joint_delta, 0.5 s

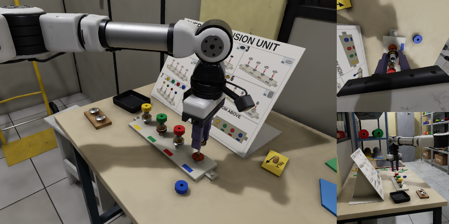R joints -37 86 89 89 94 91 -160, 799 -70 84, 0 0 -100, -95 -31 0, 29. Torso joints 604. Camera 478 -342 417, 54 65 -54, 78 -62 3

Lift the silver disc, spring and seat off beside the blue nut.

R425501486629490524498496 T498
